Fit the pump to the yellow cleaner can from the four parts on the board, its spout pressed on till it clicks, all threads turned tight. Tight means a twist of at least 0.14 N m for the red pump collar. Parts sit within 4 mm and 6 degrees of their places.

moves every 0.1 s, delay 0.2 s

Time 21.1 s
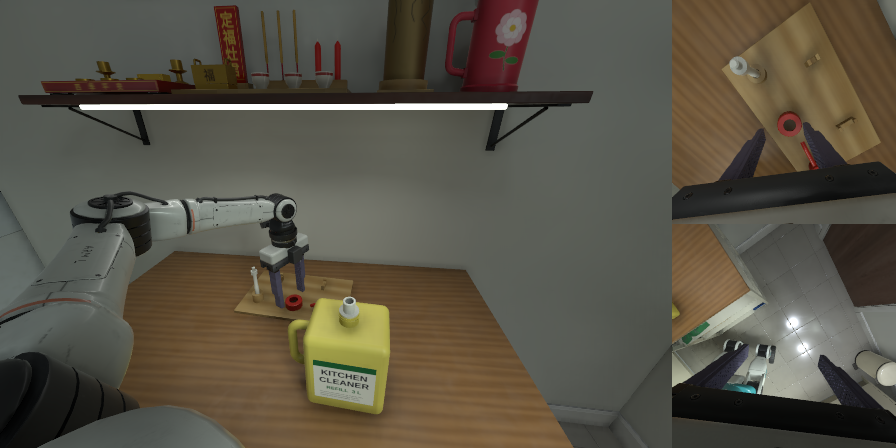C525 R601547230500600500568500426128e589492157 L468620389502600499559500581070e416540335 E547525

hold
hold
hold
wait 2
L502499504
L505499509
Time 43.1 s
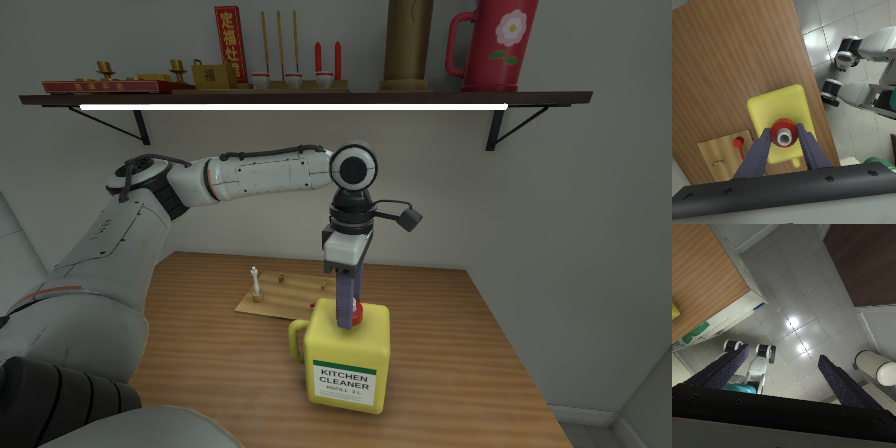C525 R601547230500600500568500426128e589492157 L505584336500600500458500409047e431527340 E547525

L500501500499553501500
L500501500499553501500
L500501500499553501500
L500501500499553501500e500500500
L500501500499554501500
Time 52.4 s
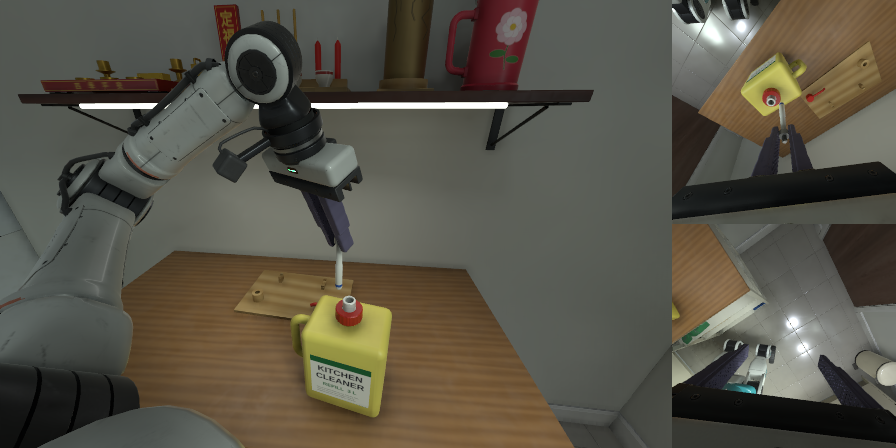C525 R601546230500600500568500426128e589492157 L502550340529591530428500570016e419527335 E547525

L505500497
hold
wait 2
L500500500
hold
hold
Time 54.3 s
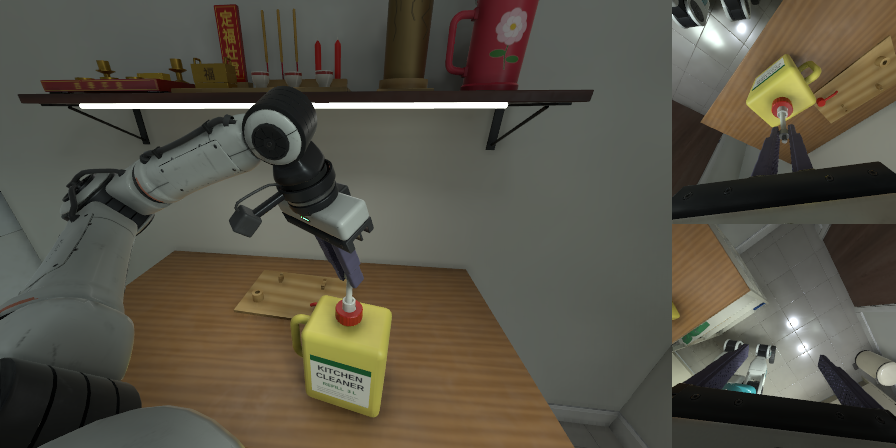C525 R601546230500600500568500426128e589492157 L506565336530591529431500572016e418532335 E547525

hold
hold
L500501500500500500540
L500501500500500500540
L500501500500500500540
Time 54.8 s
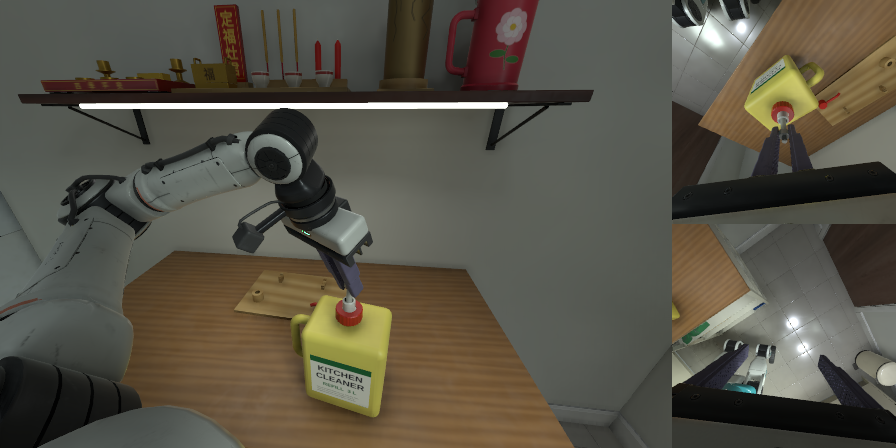C525 R601546230500600500568500426128e589492157 L506569336530591529431500572016e417533335 E547525

L500500500500500500532
hold
hold
L500499500
L499495499
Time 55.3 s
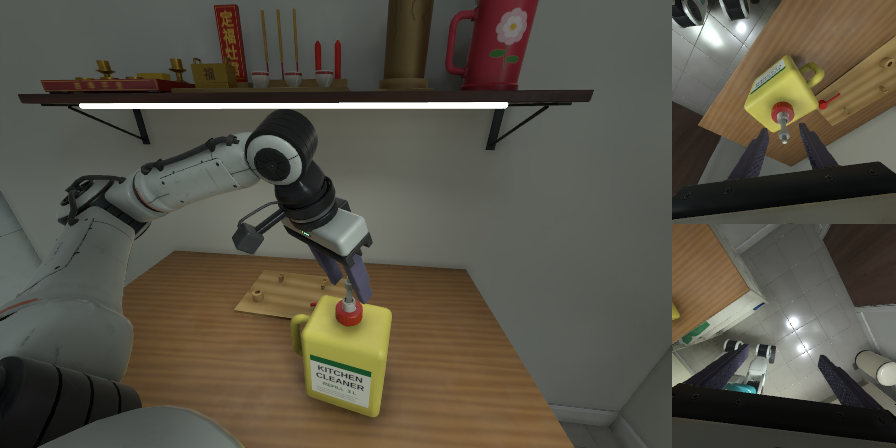C525 R601546230500600500568500426128e589492157 L505569336530591529431500572056e417533335 E547525

L497490498
L495484498499499499500
L493480500498497499500e500493498
L492482506496493499500e498494498
L492488512494490499500
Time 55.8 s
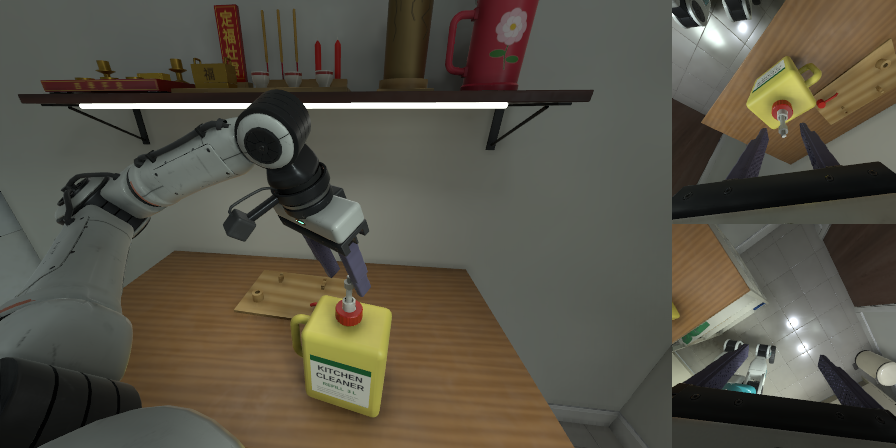C525 R601546230500600500568500426128e589492157 L504564336531591528430501571059e416532335 E547525

L492494518492487498500
L492498522491485498500
L493502524490485498500
L494505524490485498500
L495507524491485498500
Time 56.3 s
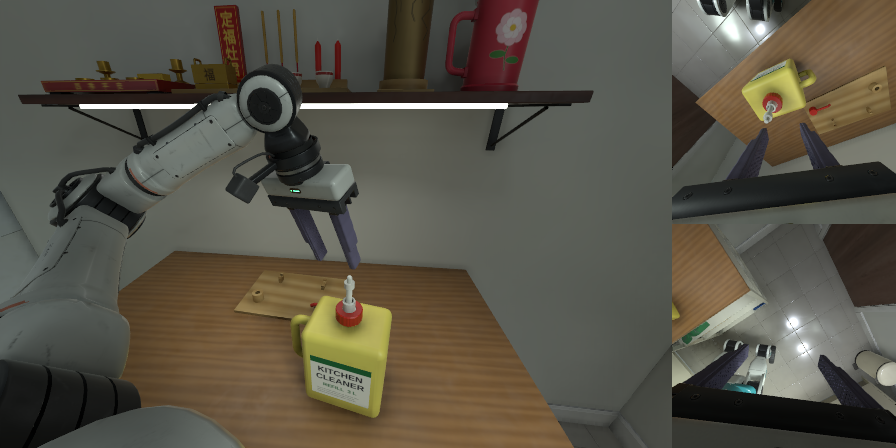C525 R601547230500600500568500426128e589492157 L500559344528594522416513553059e415532334 E547525

L496508524491484497500
L497510523491484497500
L498512522491485498500
L499513521491485498500
L500514520491485497500
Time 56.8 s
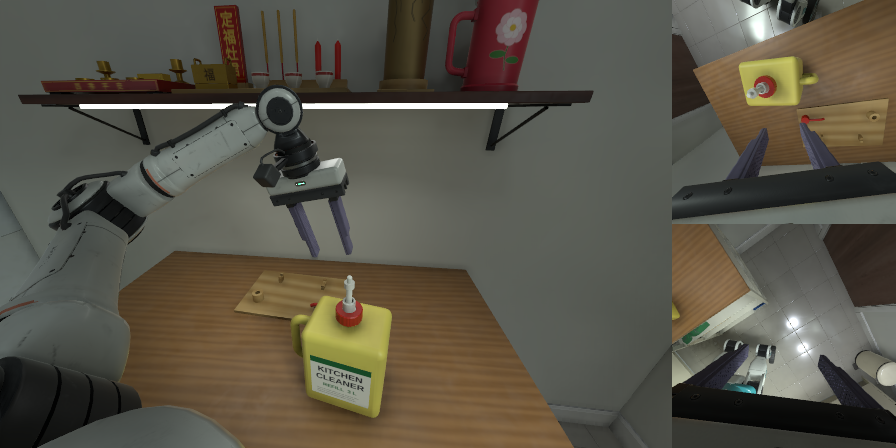C525 R601547230500600500568500426128e589492157 L497564358527596511406524522059e414534334 E547525

L500516519491485497500
L500518518491484498500
L501518517491484498500
L501519516491485497500
L501521515491485497500
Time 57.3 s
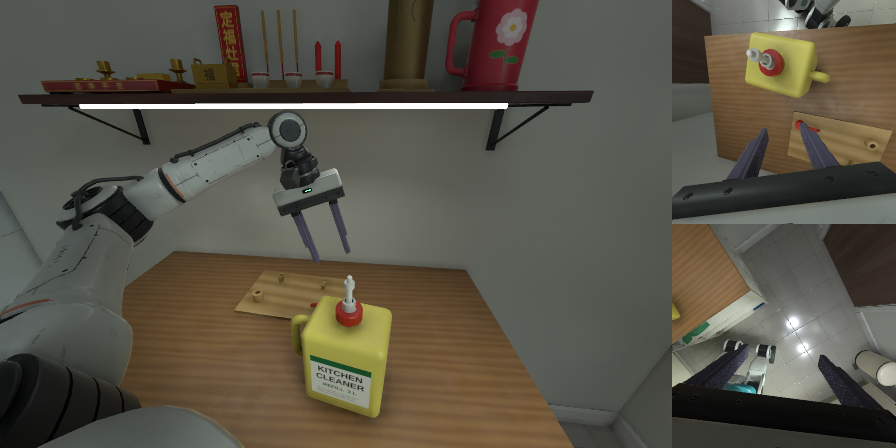C525 R601547230500600500568500426128e589492157 L497573368530596502405529488059e415536335 E547525

L501521514491485498500
L502521512490485498500
L502522511490484497500e502501501
L502523510491484497500e500501500
L502523510491485497500
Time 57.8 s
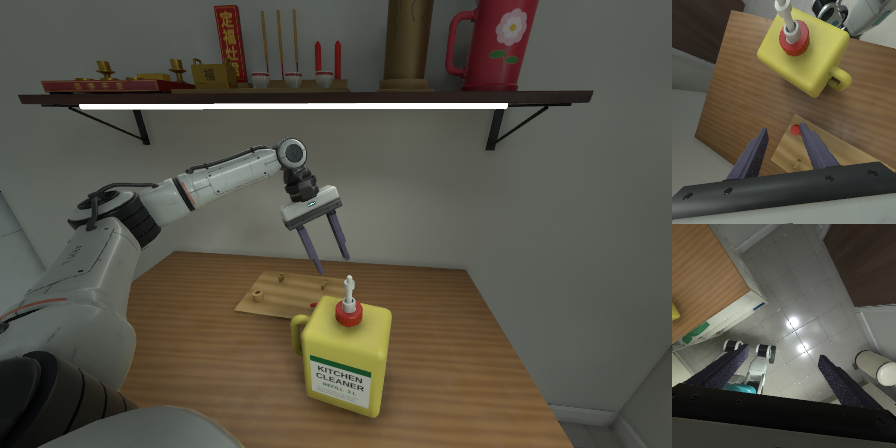C525 R601547230500600500568500426128e589492157 L498585376535594492415528456059e417538336 E547525

L502524509491485498500
L501525508491485498500
L502525506491485497500
L502524505490485497500
L501524504490485498500
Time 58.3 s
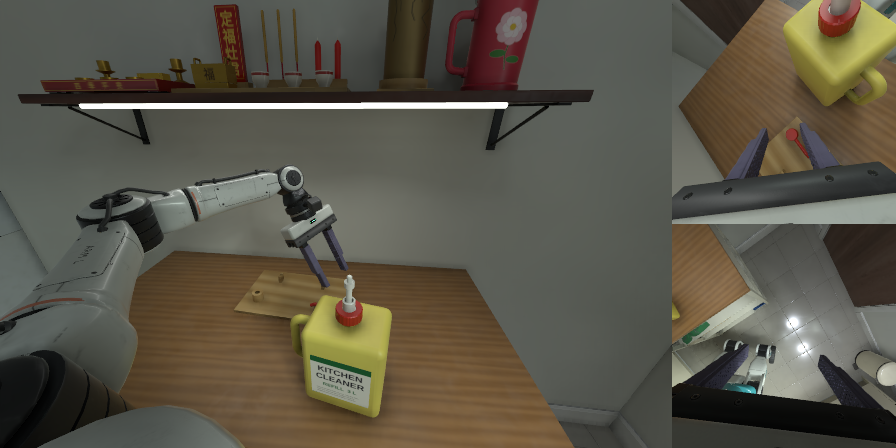C525 R601546230500600500568500426128e589492157 L499598381542590487433521428059e418540336 E547525

L502525503491485498500
L502524503491485497500
L501523503492486497500
L501520502493488498500
L501516501494490499500
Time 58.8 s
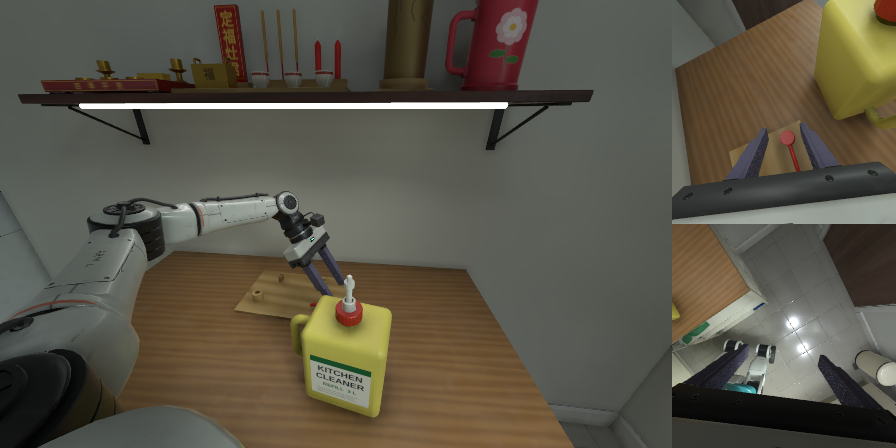C525 R601546230500600500568500426128e589492157 L500611383551585484458508410059e419543337 E547525

L501511500496493499500
L500507500497495499500
L500504500
L500502500
L500501500500500500500
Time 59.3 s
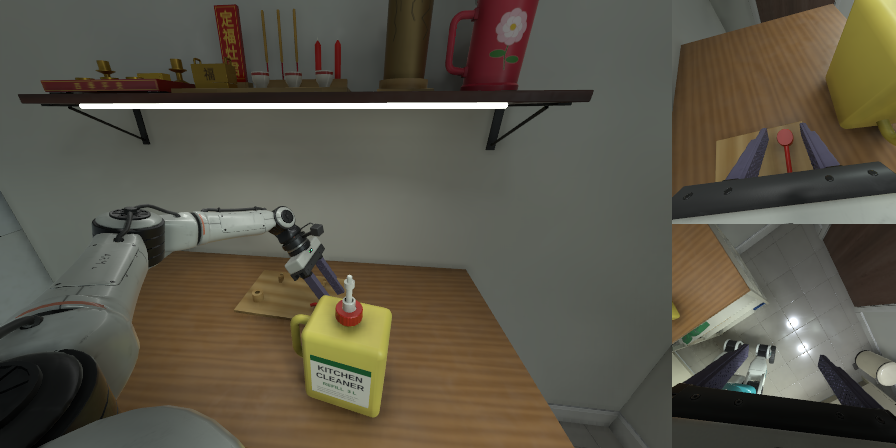C525 R601546230500600500568500426128e589492157 L501618383555582484472500404059e419545337 E547525

hold
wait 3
L500503500
L500508500
L500513500
L500514501
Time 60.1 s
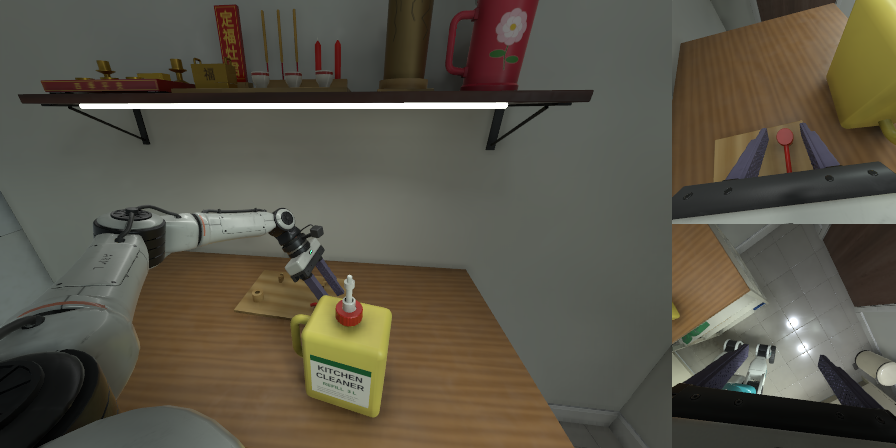C525 R601546230500600500568500426128e589492157 L501620383555582484472500404059e419546337 E547525

L500512501
L499509500
hold
L500501500
L500500500500500500460
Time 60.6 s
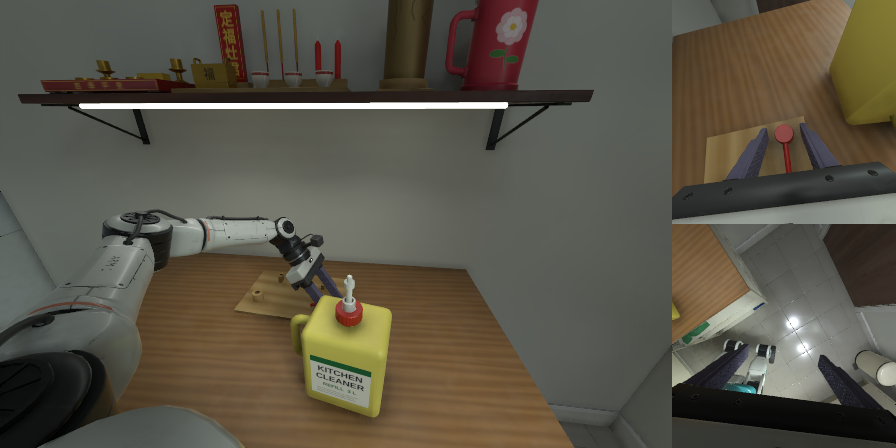C525 R601546230500600500568500426128e589492157 L501626384555582484472500404059e420547337 E547525

L500500500500500500460
L500500500500500500460
L500500500500500500460
L500500500500500500466
hold
hold
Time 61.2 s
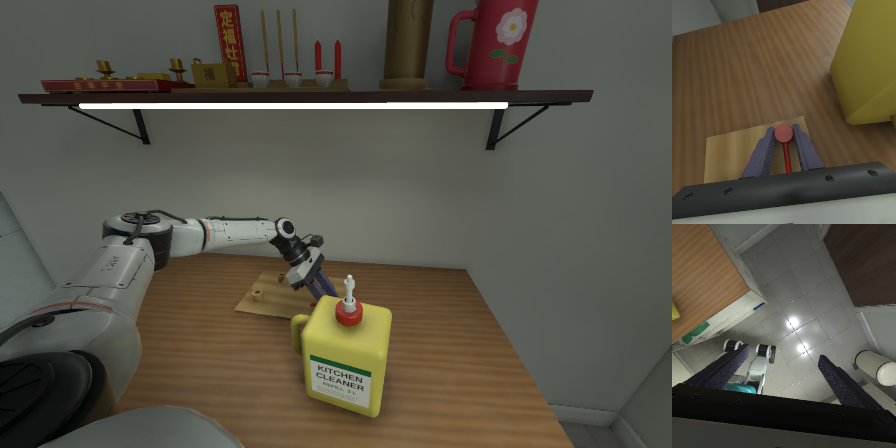C525 R601546230500600500568500426128e589492157 L501626384555582484472500404033e420547337 E547525

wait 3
L500496500e500494501
L500491501500499500500e498493499
L501483503500497500500
L501477506500494500500
L502468511500491500500
L503463515500488500500
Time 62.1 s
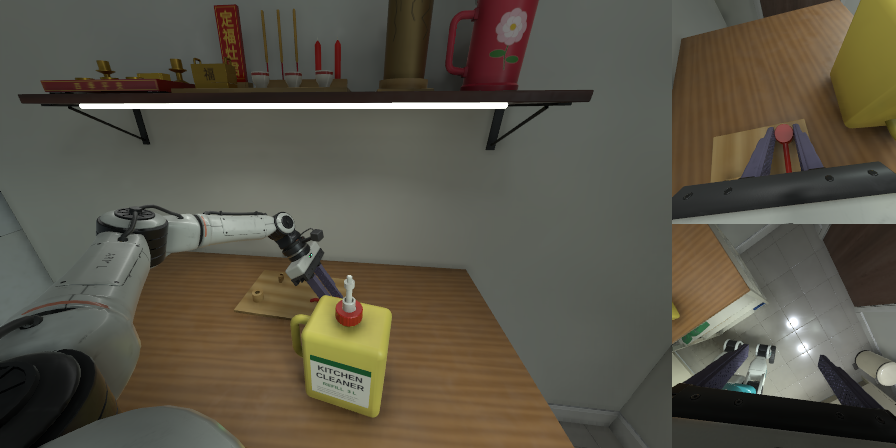C525 R601546230500600500568500426128e589492157 L501621385555582486476500403033e419545337 E547525

L504459518500484500500
L505458518500482500500
L506457516500482500500
L506456513500482500500
L507456509500482500500
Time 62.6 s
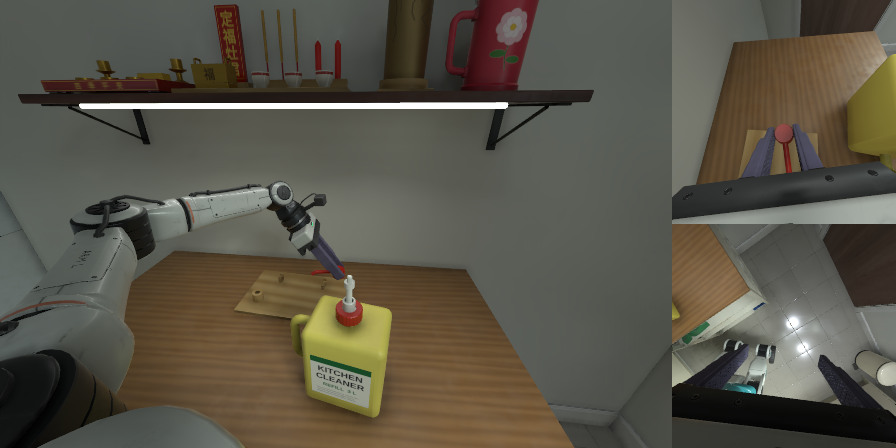C525 R601546230500600500568500426128e589492157 L503599393557582502504500400033e416542335 E547525

L507456504500482500500
L508458497499481500500
L508460490499481500500
L508464482500482500500e497491497
L507469474500482500500
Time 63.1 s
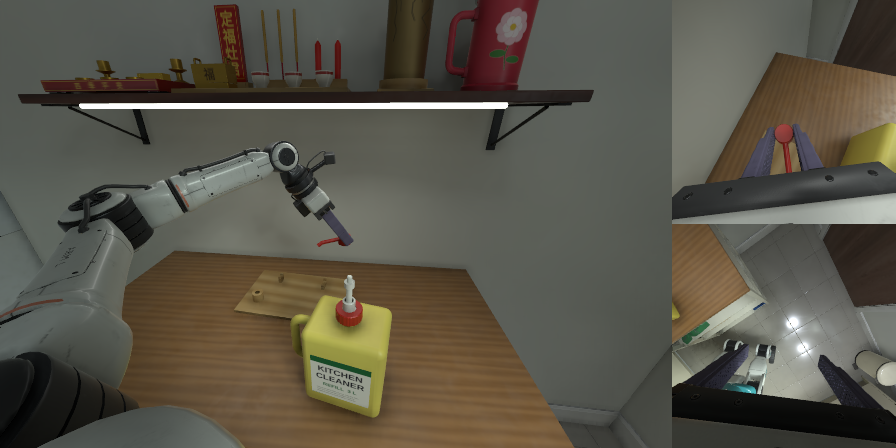C525 R601546230500600500568500426128e589492157 L507575395552582522539500408033e415538335 E547525

L505475468499482500500
L504480464499482500500
L503485461499482500500
L501490458499481500500
L500493457499482500500
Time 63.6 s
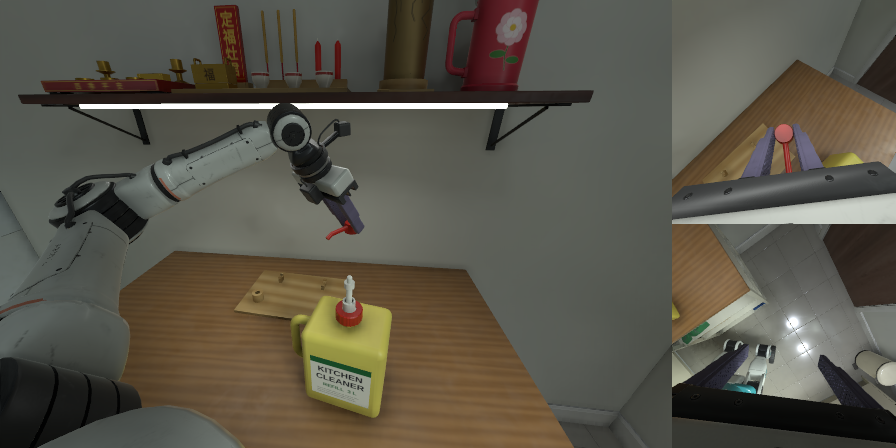C525 R601547230500600500568500426128e589492157 L510560379542582539568501427033e415534334 E547525

L499496457499482500500
L498498459499483500500
L498500462499485501500e518481505
L498501468498487501500e519479503
L498502474498489500500e517484502
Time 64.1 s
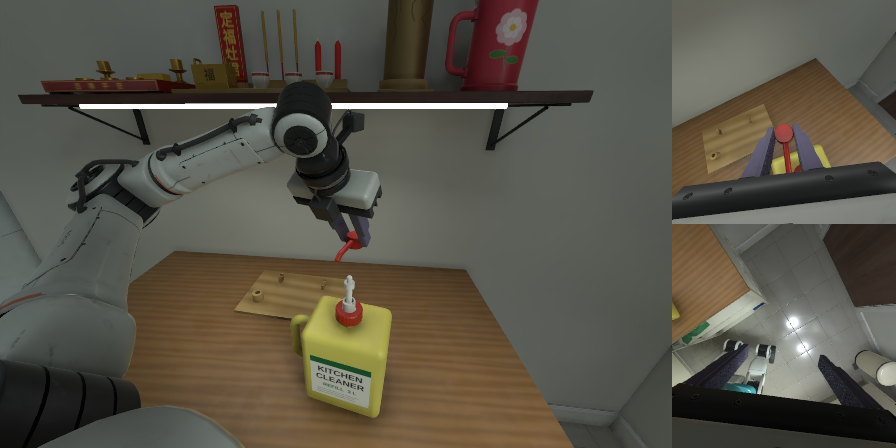C525 R601547230500600500568500426128e589492157 L509557356527581552589500454033e421528336 E547525

L498502481499493500500e513491502
L499501488500496501500
L500501493499497501500
L500500497
L500500499
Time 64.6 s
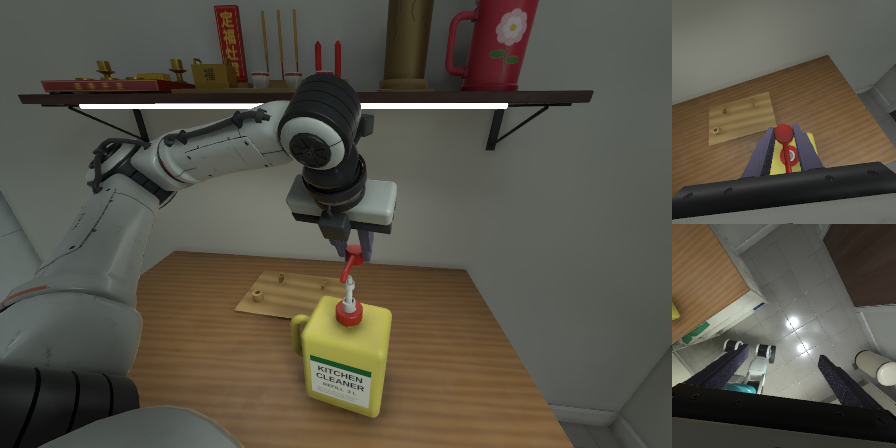C525 R601546230500600500568500426128e589492157 L508557345518582555595501468033e429521337 E547525

hold
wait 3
L499500497
L497501493
L496502489500500499500
L495503487
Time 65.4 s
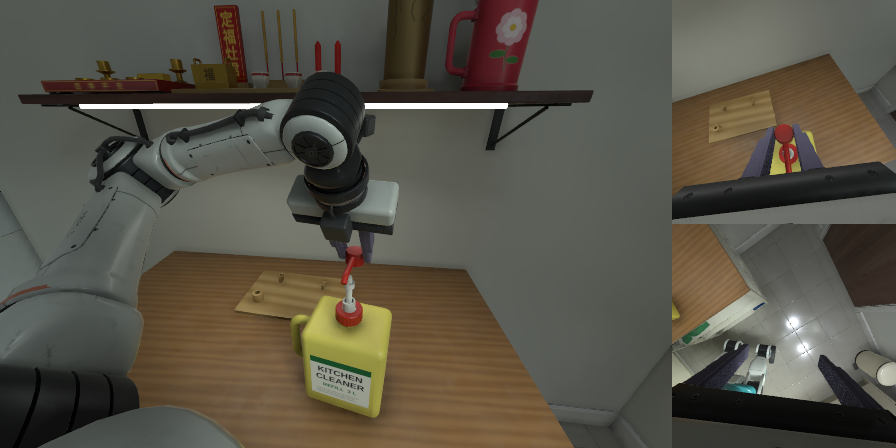C525 R601546230500600500568500426128e589492157 L508557344517582554595500469033e430520337 E547525

L495505487
L496507490
L498510494
L500512498
L500512499
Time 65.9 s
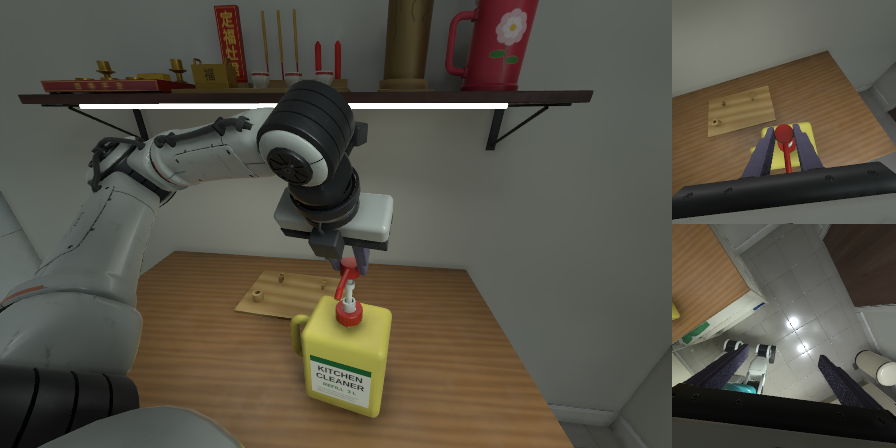C525 R601546230500600500568500426128e589492157 L505559337518582554595500469033e429520337 E547525

L500510500
L500511500
L499513500
hold
hold
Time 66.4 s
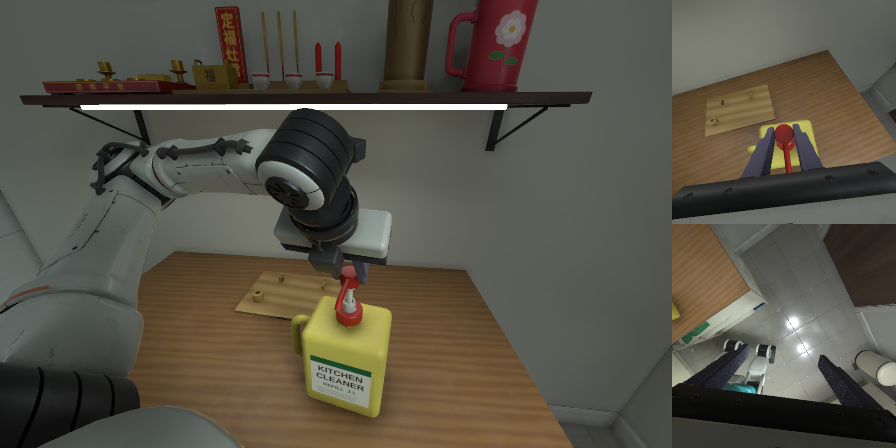C525 R601547230500600500568500426128e589492158 L505563337519581556595499469033e429522338 E547525

L500510501
L500507501
L499503501
L499498501
L500495500
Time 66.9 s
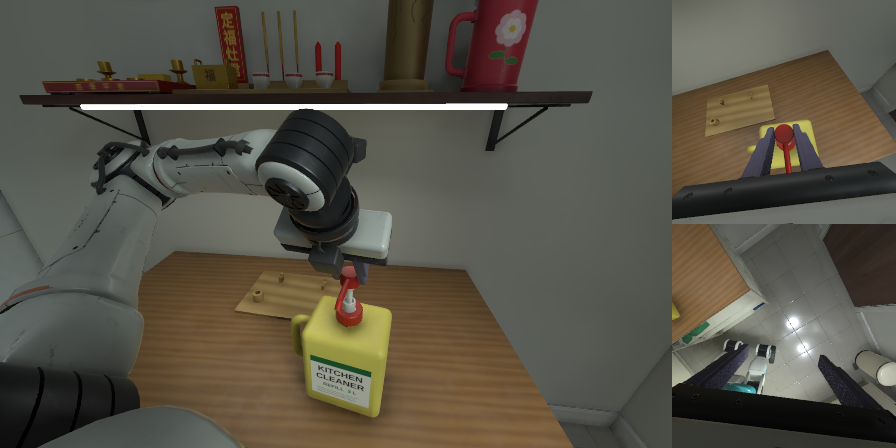C525 R601547230500600500568500426128e589492158 L505563337519581556595499469033e430521338 E547525

L500493500
hold
hold
hold
L500496500
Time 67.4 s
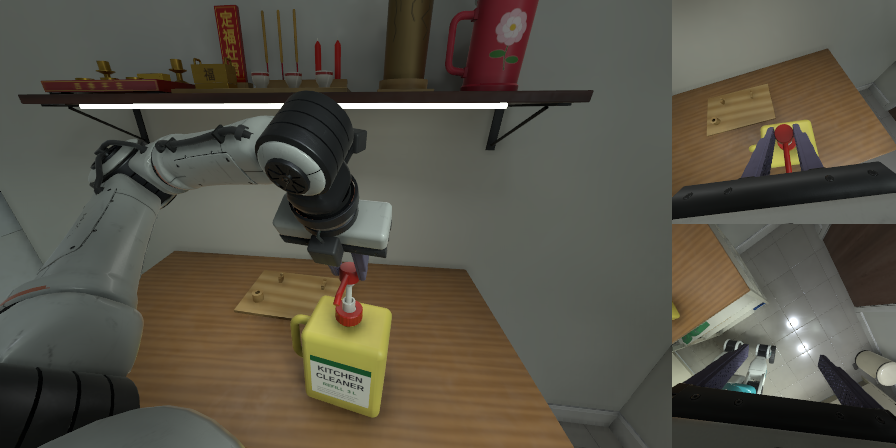C525 R601546230500600500568500426128e589492157 L505561337518582554595500469033e429521338 E547525

L501493501
L502492504
L502492508501500500500e498496498
L503494511
L504496513
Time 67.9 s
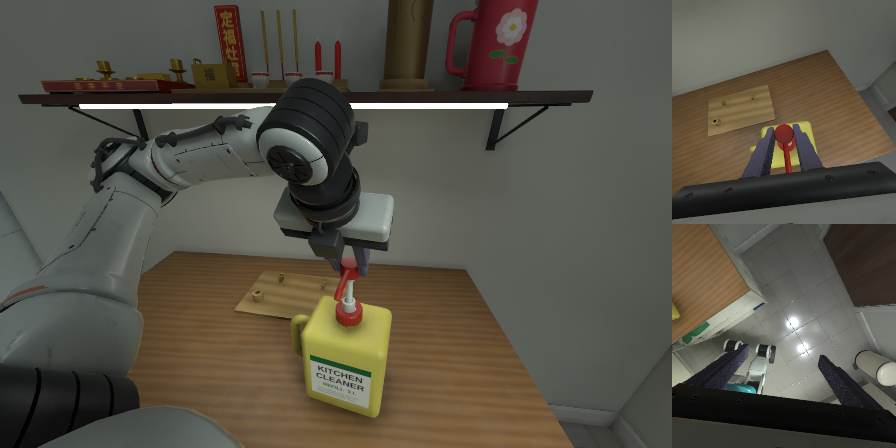C525 R601546230500600500568500426128e589492157 L505558338518582554595500469033e430520337 E547525

L504498513
L503499511
L502499507
hold
L501500503
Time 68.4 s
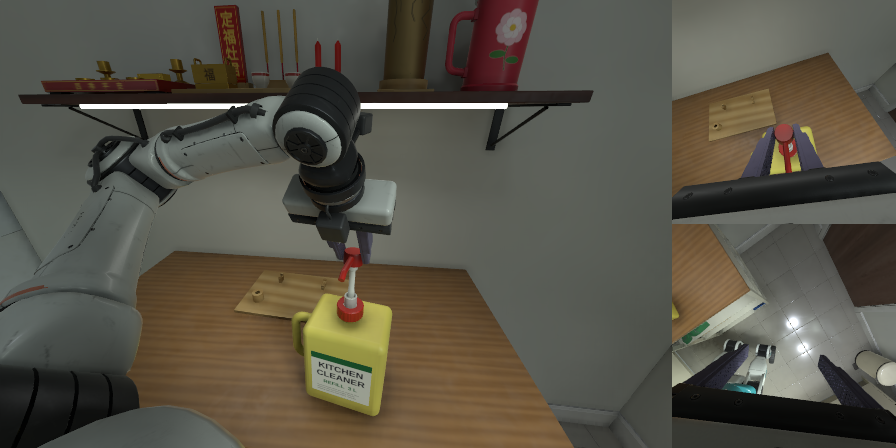C525 R601546230500600500568500426128e589492157 L507557343518583554595500469033e429520337 E547525

hold
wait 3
L501500504503500499500
L502500506505500498500
L503501508507500498500
L503501509508500498500
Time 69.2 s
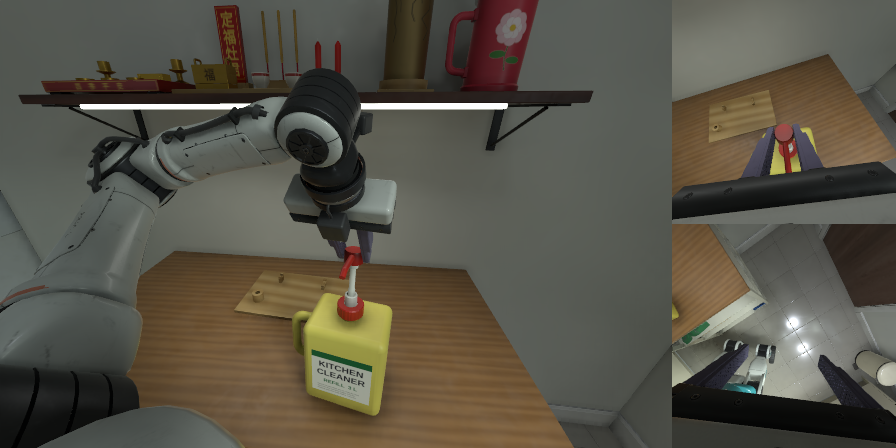C525 R601546230500600500568500426128e589492157 L507556344518582555595500469033e429520337 E547525

L503501509507500498500
L502502508506500498500
L502502506
L501502504502500499500
hold
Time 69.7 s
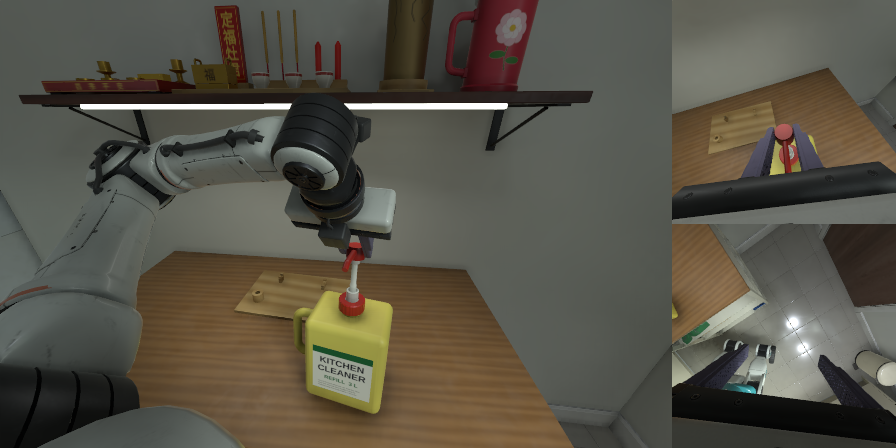C525 R601546230500600500568500426128e589492158 L508556347521574564595500469033e429521338 E547525

hold
L501502502501500500500
hold
hold
L500503500
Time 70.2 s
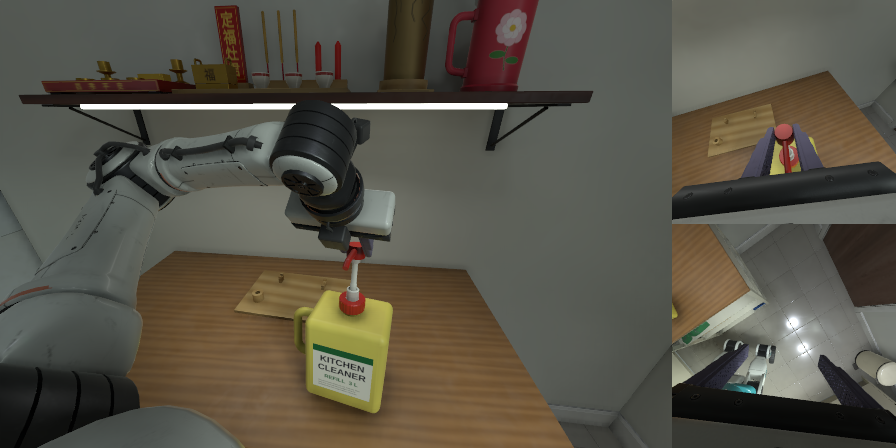C525 R601546230500600500568500426128e589492158 L509556348521573565595500469033e428522338 E547525

L500503499500500500500
L499503497
L498503494499500500500
L498503492498500501500
L498504491497500501500
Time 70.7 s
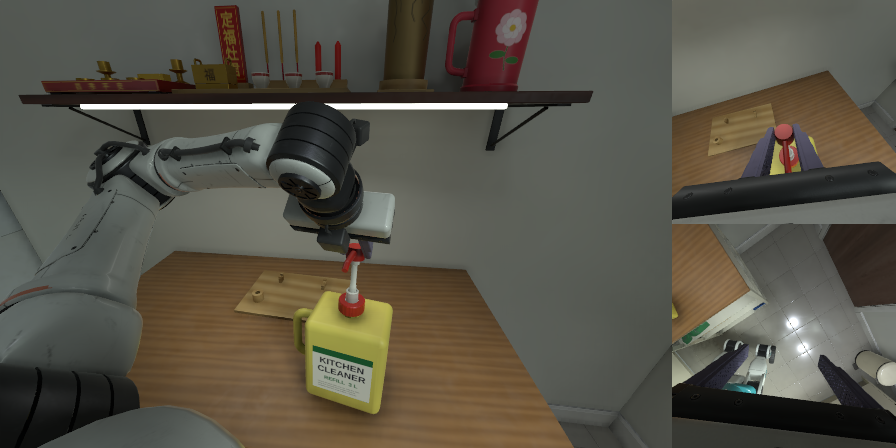C525 R601546230500600500568500426128e589492158 L508556346522573565595500469033e429521338 E547525

L497504491497500501500
L497503491497500501500
L498503492497500501500
L498503493
L498503494498500501500
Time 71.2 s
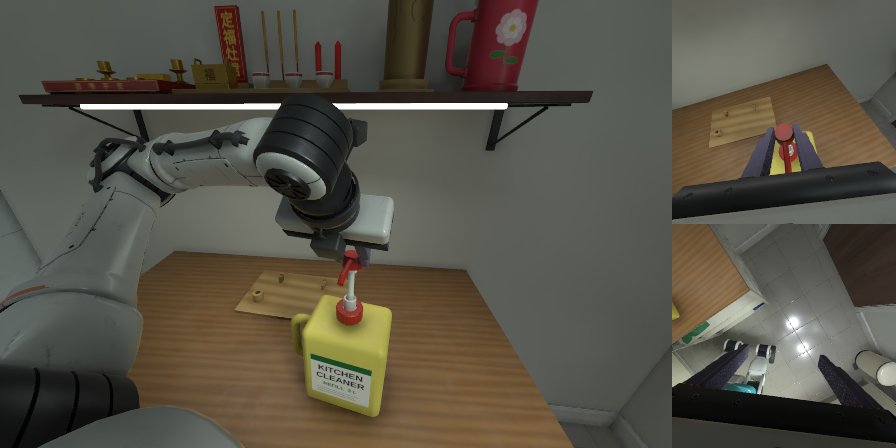C525 R601546230500600500568500426128e589492158 L506557341520576562595500469033e430520337 E547525

L498503493
L499502494
L499501496
hold
L500500499498500500500
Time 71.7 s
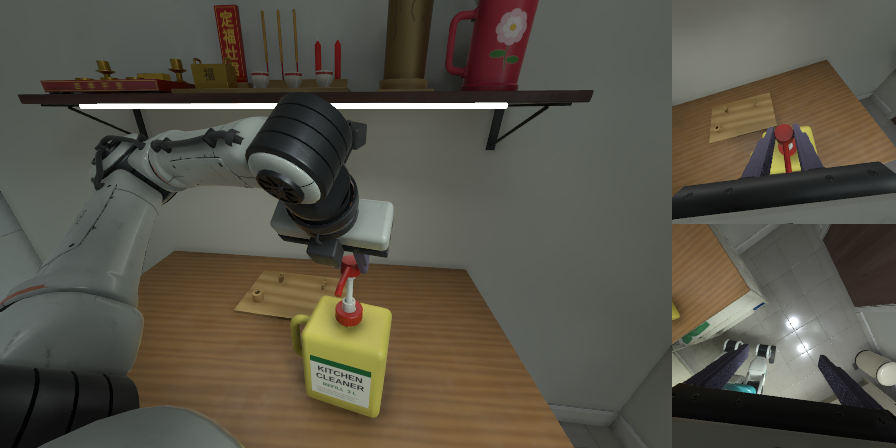C525 R601546230500600500568500426128e589492157 L505558337520577561595500469033e430519337 E547525

L500500499
hold
hold
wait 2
L500502499500500500500
L500505499
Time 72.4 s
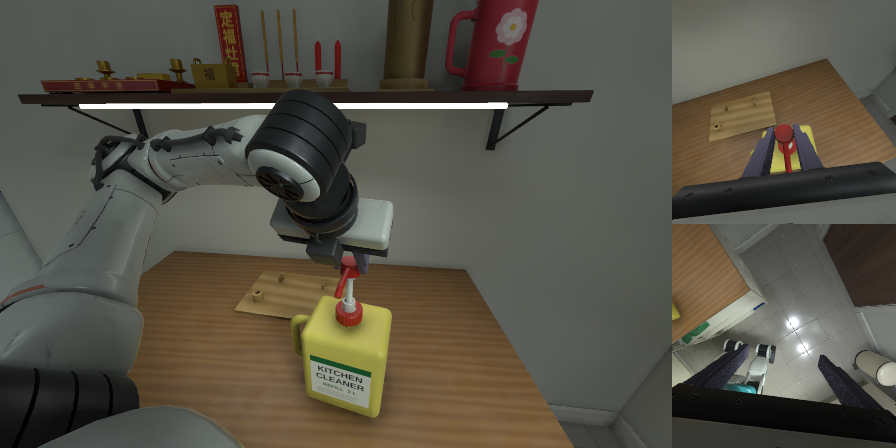C525 R601546230500600500568500426128e589492157 L505558337520578560595500469033e430519337 E547525

L500509500
L500511500500500500500
L500509500
L500506500500500500525
hold
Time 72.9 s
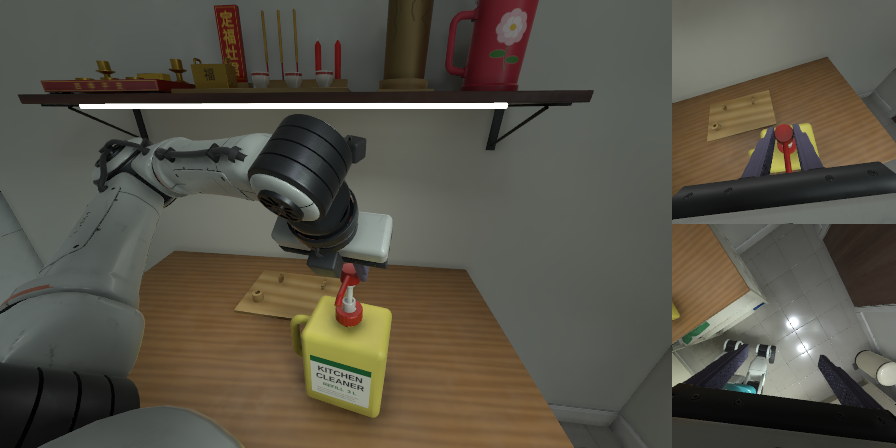C525 R601546230500600500568500426128e589492157 L505562337520577560595500469033e431521338 E547525

L499501500500500500500
hold
hold
hold
hold
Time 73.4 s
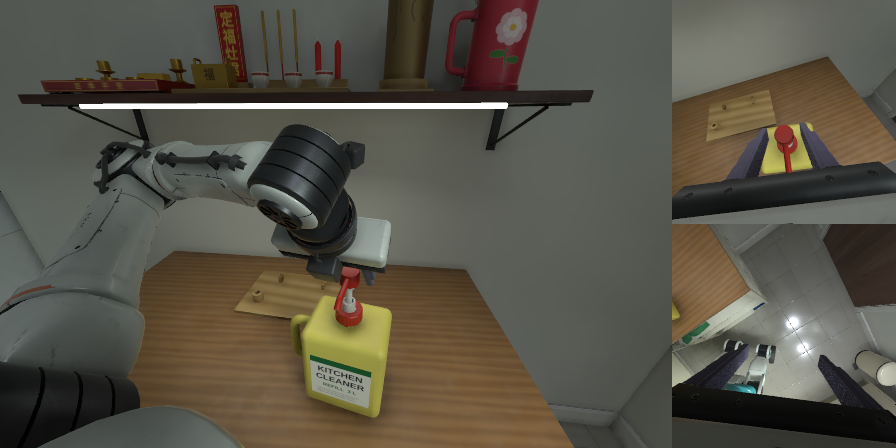C525 R601546230500600500568500426128e589492157 L505563337520577561595500469058e430521338 E547525

L500496498e498495499
L499491495
L498484492
L497477490e500483494
L497470492e496477489
L498467494e495477488
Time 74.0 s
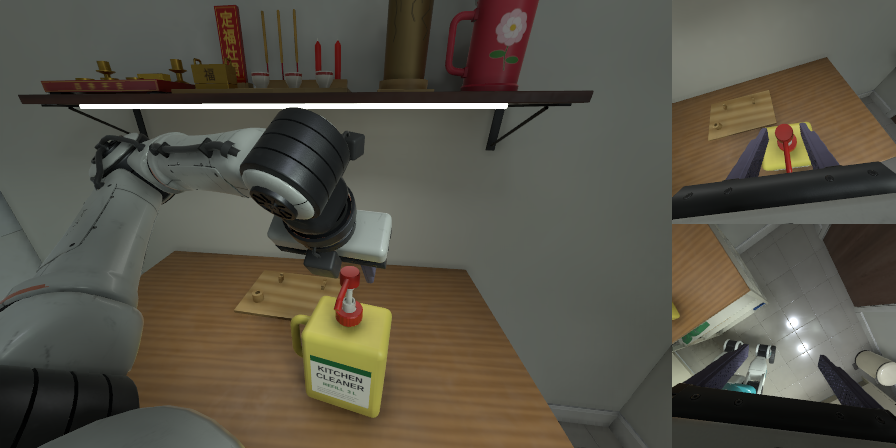C525 R601547230500600500568500426128e589492157 L505559335520577561595500469058e431518337 E547525

L499468494e498480490
L499472494
L499479493
L499487493
L500493495
